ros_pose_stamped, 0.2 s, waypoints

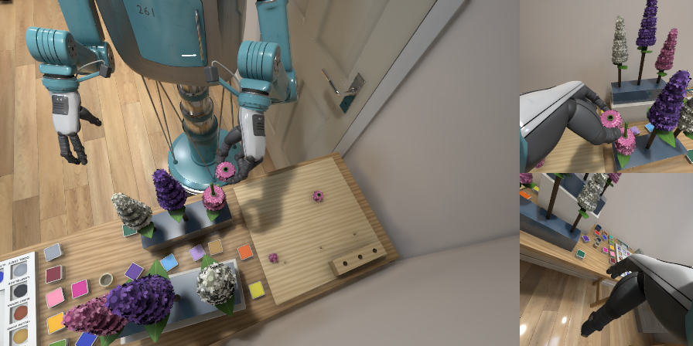R 416 -162 172, 0 0 -100, 100 0 0, 96, tips 15 -12 123, 21 106 124, 4 106 125. L 514 210 284, 33 -48 -82, -82 -57 0, 22, tips 15 -21 124, 16 -70 125, 7 -45 63. Base. Camera 751 249 761, -45 6 -89, -7 99 10
right_pose: {position: {x: 0.4161, y: -0.1619, z: 0.1717}, orientation: {x: 0.707, y: 0.707, z: 0.000, w: 0.000}}
right_gripper: {position: 0.0960}
right_thumb: {thumb_x: 0.0150, thumb_y: -0.0120, thumb_z: 0.1231}
right_index: {index_x: 0.0212, index_y: 0.1056, index_z: 0.1243}
right_middle: {middle_x: 0.0040, middle_y: 0.1063, middle_z: 0.1253}
left_pose: {position: {x: 0.5137, y: 0.2096, z: 0.2837}, orientation: {x: 0.844, y: -0.443, z: 0.268, w: 0.141}}
left_gripper: {position: 0.0215}
left_thumb: {thumb_x: 0.0154, thumb_y: -0.0211, thumb_z: 0.1244}
left_index: {index_x: 0.0159, index_y: -0.0705, index_z: 0.1254}
left_middle: {middle_x: 0.0065, middle_y: -0.0447, middle_z: 0.0630}
base: {forward: 0.0000, left: 0.0000, turn_left: 0.000}

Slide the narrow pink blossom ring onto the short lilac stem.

right_pose: {position: {x: 0.4163, y: -0.1623, z: 0.1715}, orientation: {x: 0.707, y: 0.707, z: 0.000, w: 0.000}}
left_pose: {position: {x: 0.5281, y: 0.1885, z: 0.2803}, orientation: {x: 0.844, y: -0.443, z: 0.267, w: 0.141}}
left_gripper: {position: 0.0060}
left_thumb: {thumb_x: 0.0163, thumb_y: -0.0336, thumb_z: 0.1214}
left_index: {index_x: 0.0171, index_y: -0.0581, index_z: 0.1227}
left_middle: {middle_x: 0.0065, middle_y: -0.0448, middle_z: 0.0630}
